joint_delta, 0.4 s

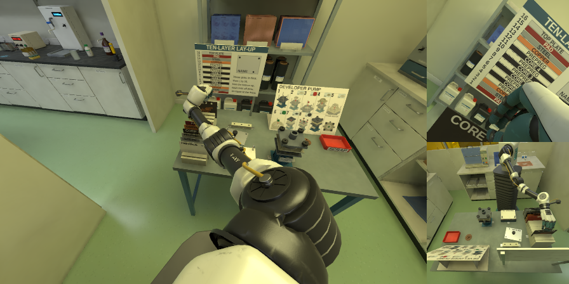R joints 48 31 40 -31 -45 60, 600 -679 230, 23 -42 -88, 42 -77 47, 7, tips 15 36 125, 21 58 126, 4 58 125, -12 58 122, -28 61 110. Torso joints 442. Base. Head -52 46. Camera 44 -69 706, 43 -54 -72, -78 -62 0

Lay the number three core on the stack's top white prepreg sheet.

R497496468473527535499t500500500i500500500m500500500r500500500l500500500
